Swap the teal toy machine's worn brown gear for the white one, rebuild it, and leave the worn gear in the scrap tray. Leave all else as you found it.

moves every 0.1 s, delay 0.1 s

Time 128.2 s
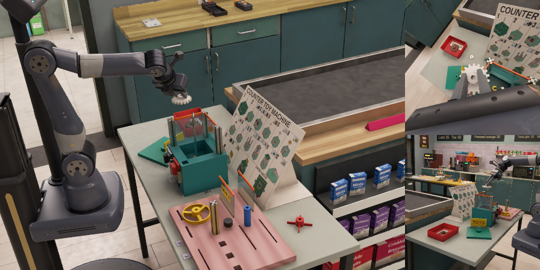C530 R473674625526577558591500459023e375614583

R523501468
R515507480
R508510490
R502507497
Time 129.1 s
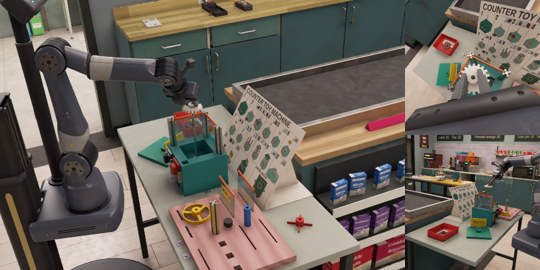C530 R479677615526577558591500459023e382614583

R500512500
R500509500
R500510500
R500512500
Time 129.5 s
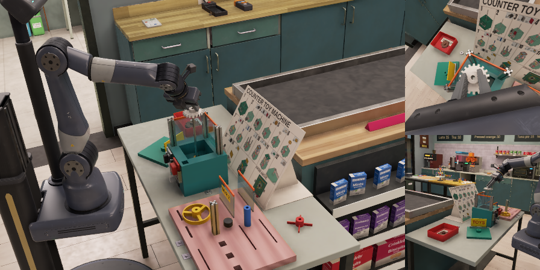C530 R480682615526578558591500459023e384614583

R500509500
R500503499
hold
hold
R500506500
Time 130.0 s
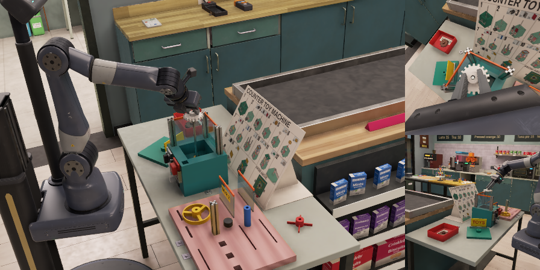C530 R480685615526578558591500459023e384614583

R500514500
R500526499
R500543499
R500548500
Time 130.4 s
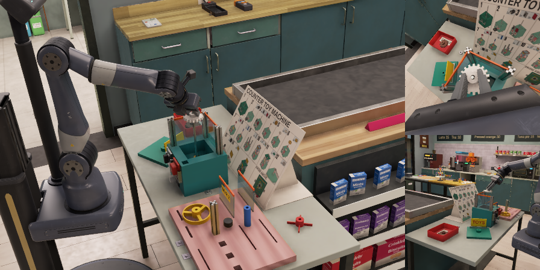C530 R479693615526577558591500459023e388614583

R500543499
R500543499
R500543499
R500538500
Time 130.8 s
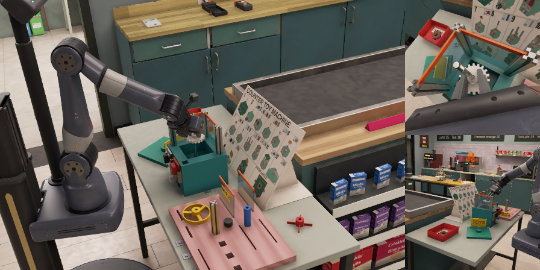C530 R479712615525577558591500460023e399616583

R500534500
R500524499500500500500
R500514499
R500506499
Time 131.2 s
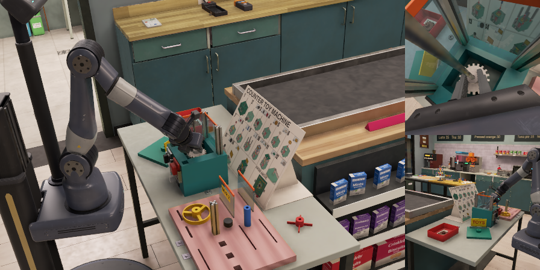C530 R479725615525577558591500460023e407618582

hold
hold
R500499500
R500499500500500500519
hold
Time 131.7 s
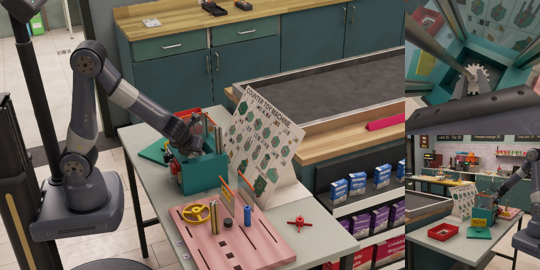C530 R479726615525577558591500460023e408618582

hold
hold
R499499499
R498495496
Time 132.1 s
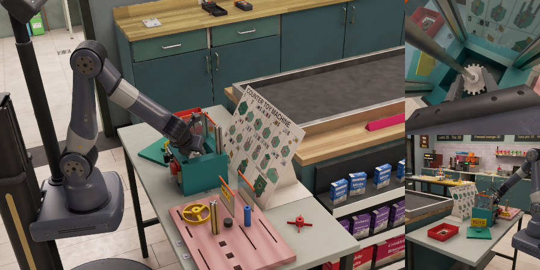C530 R479726615525577558591500460042e408618582

R496489491
R493479484
R491472477
R491471468
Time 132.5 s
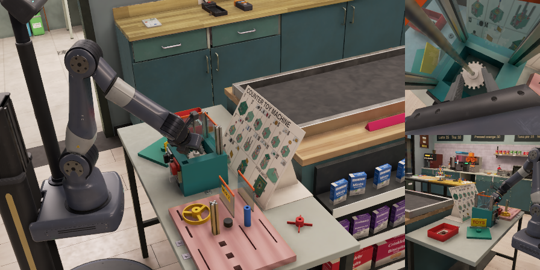C530 R477719610525577558591500460042e399616581

R492478462500500500504
R495490455
R498501450
R501510448
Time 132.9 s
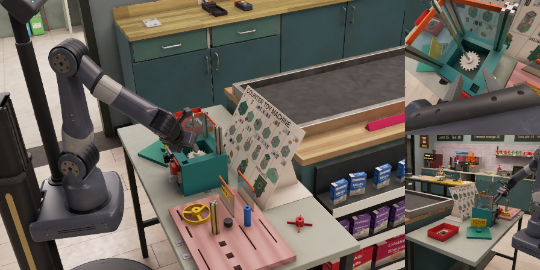C530 R473712593526577558591500459046e396615578

R502516450
R504521450
R505525452
R506529454
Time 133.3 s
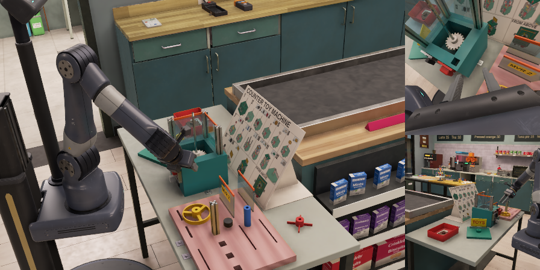C530 R474719571525577559591501460046e406619568

R506530458500500500500
R507531464
R507530472
R505524484
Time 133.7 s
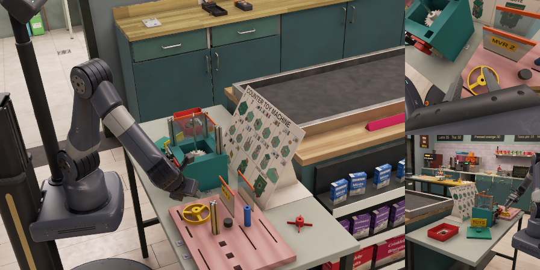C530 R476732554525577559592501460046e417626554

R503516495
R502507500
hold
hold
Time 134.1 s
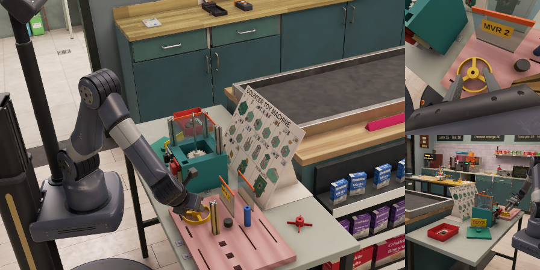C530 R477738551525577559592501460046e420629551

hold
hold
R499500501
hold
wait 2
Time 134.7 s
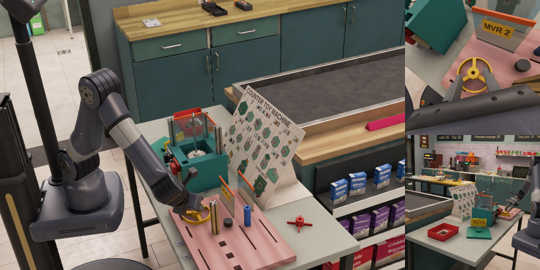C530 R477738552525577559591501460046e420629552

R501504504
R502508507
R503510508
R503509507
R501506505
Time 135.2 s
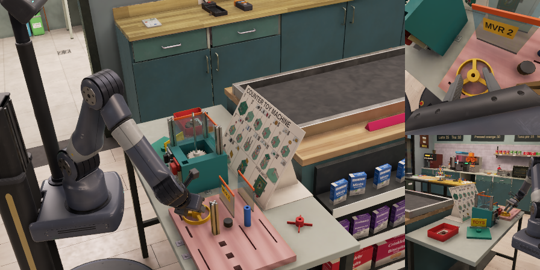C530 R478741554525577559592501460046e423630551

hold
hold
R500499500500500500460
R500499500500500500460
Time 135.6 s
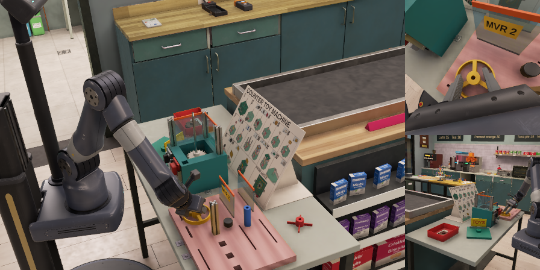C530 R478742555525577559592501460045e423630551

R499499500500500500460
hold
hold
hold
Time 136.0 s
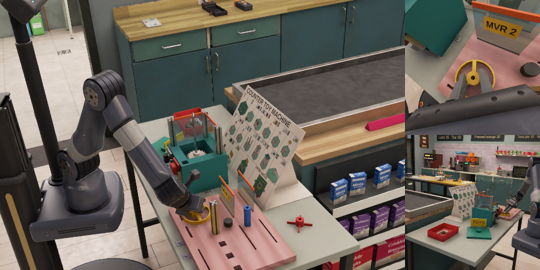C530 R478742555525577559592501460029e423630551

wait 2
R500493501
R500484501
R500472500
R500460500
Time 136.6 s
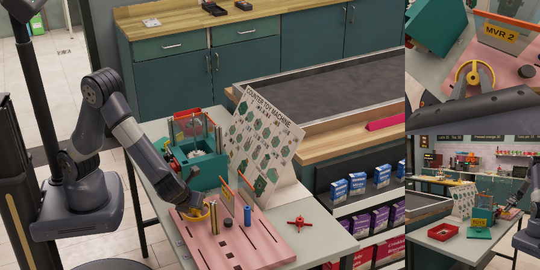C530 R479736555525577559591501460029e419627554

R500452501
R499449502
R499447507
R499447513
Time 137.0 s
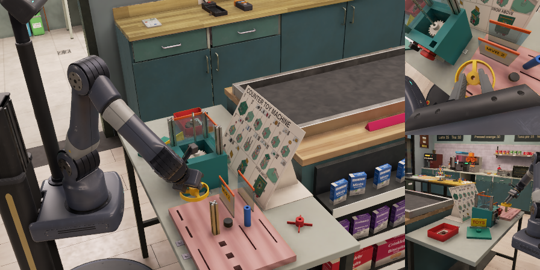C530 R479714556525577558591501459029e408620563

R499450520
R499453525
R499455530
R499458535
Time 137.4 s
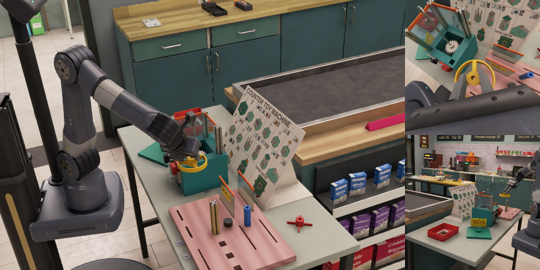C530 R479693567525577558591501459029e398616574

R499463539
R498465543
R498470546
R498474549
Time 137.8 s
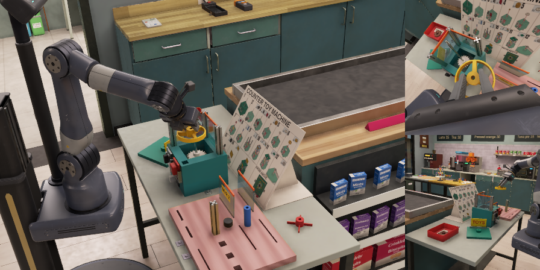C530 R479678585525577558591501459029e388614581

R498480550
R498485550
R499493548
R499501543
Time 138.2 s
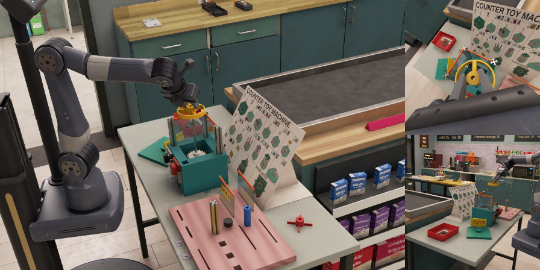C530 R479671607525577558591501459029e382614583

R499508528
R499510514
R500507503
hold
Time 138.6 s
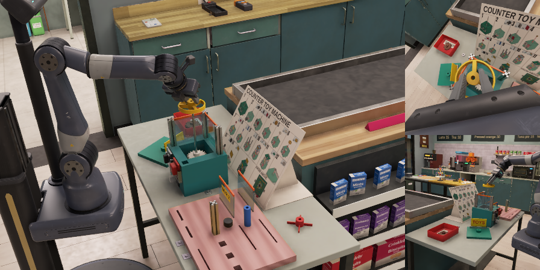C530 R479675615526577558591500459029e382614583

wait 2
R500500500
hold
R500503500
R500509499
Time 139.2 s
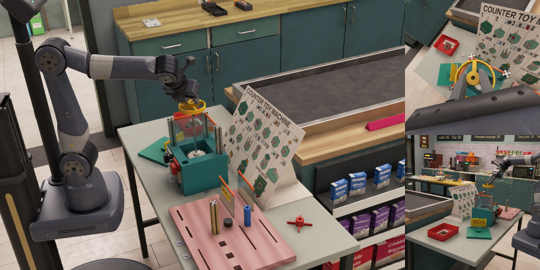C530 R480675615526577558591500459029e382614583

R500512500
R500510500
R500510499
R500512499
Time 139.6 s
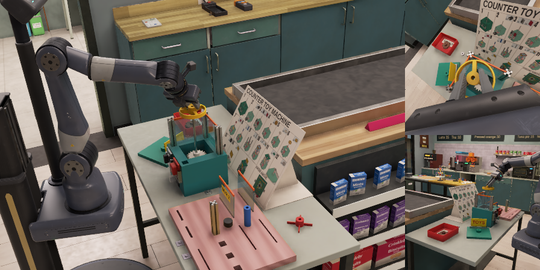C530 R480680615525577558591501459029e383614583

R500510500
R499505500
hold
hold
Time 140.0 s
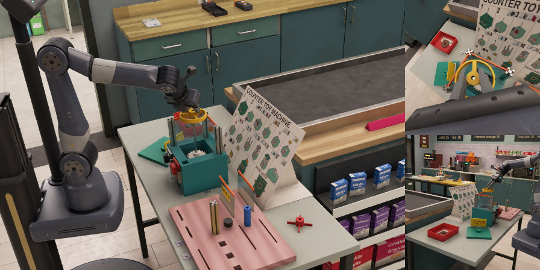C530 R479683615525577558591500459029e384614583

R500505499
R500511499
R500522500
R500531500
R500537499500500501500
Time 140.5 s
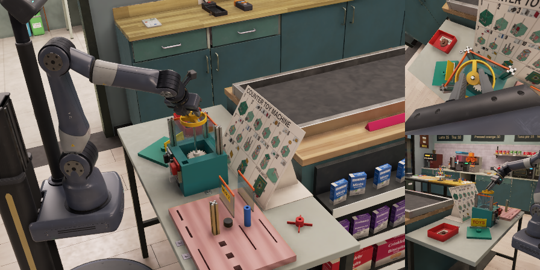C530 R479690615525577558591501459029e387614583

R500539499
R500539500
R499539500
R499535500
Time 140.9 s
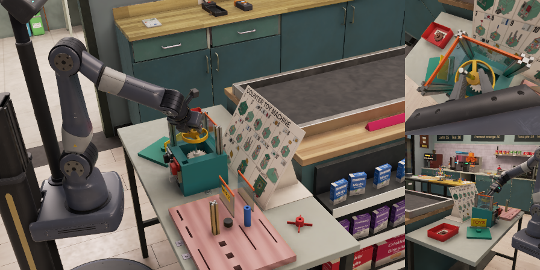C530 R479707615525577558591501460029e396615583

R500528499
R500519499
R499512500
R499505500
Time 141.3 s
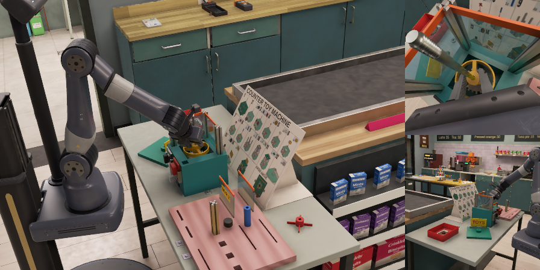C530 R479719615525577558591501460029e403616583

hold
hold
R500501499499500500517
hold
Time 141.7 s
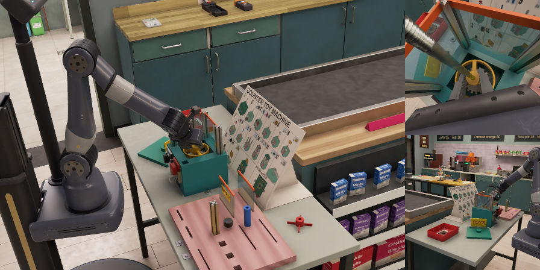C530 R479719615525577558592501460031e403616583

hold
hold
hold
hold
R499496498
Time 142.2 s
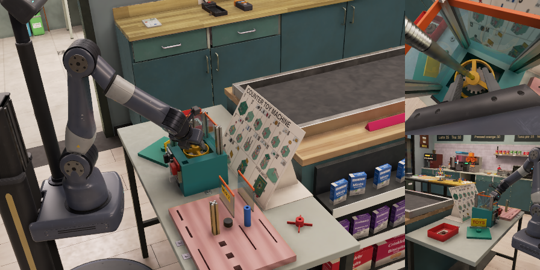C530 R479719615525578558591501460046e403616583

R497492494
R497484487
R497475480
R505473475501502500496
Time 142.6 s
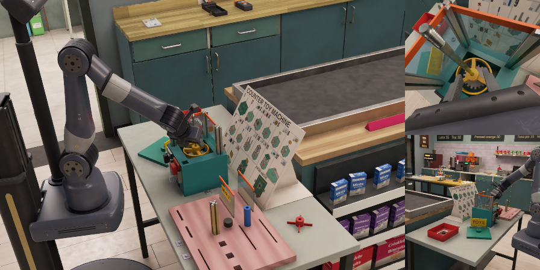C530 R478713610525578558591501460046e397615582

R518476474501504501500
R532483474500505501500
R542492475499507500500
R547500476500509499500
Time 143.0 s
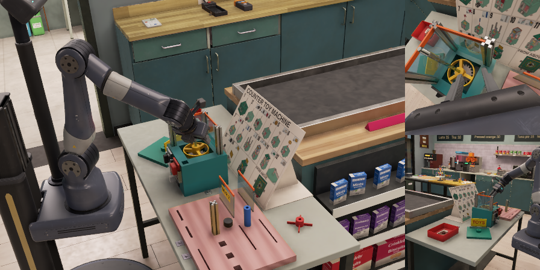C530 R490705598529578556588502452042e402616579

R547505476500509499500
R547509476500509500500
R546512475500509500500
R545515474500510499500
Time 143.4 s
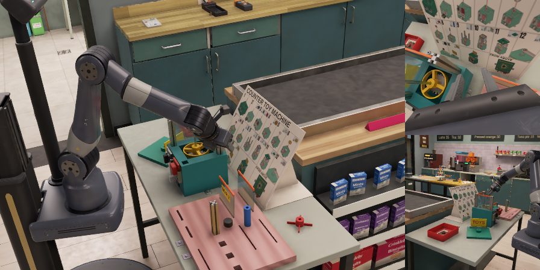C530 R511709587536578552581502441042e418622574

R542516473500510499500
R542518471500509499500
R540519469500509499500
R538520468500509499500
